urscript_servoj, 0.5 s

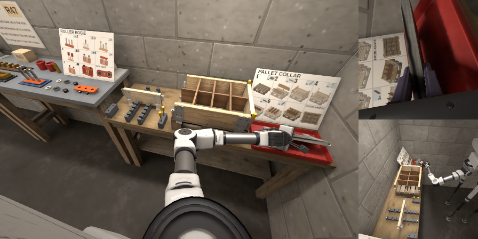R joints -23 65 92 98 156 40 15, 810 -393 839, 60 -65 -47, -62 -2 -78, 20. Torso joints 620. Base. Camera 247 23 1411, 66 20 -73, 29 -96 0
servoj([-0.3961, 1.1376, 1.6042, 1.7141, 2.7153, 0.7000, 0.2532])
rq_move(209)
set_torso([0.620])
set_base([0.000, 0.000, 0.0000])

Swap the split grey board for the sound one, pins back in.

servoj([-0.3961, 1.1146, 1.6094, 1.6857, 2.7355, 0.6677, 0.2581])
rq_move(126)
